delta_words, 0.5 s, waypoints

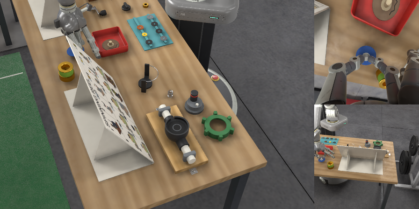R -290 1220 1345, 3 100 -4, 66 -5 -75, 7, tips 0 -18 175, 30 114 165, 0 13 177, -30 115 165. Camera 1272, 2 76 65, 100 -3 0

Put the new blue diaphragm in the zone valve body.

R right 86 up 45 away 11 ccw 6 close 7t500510496i500484509m500485493r500485510
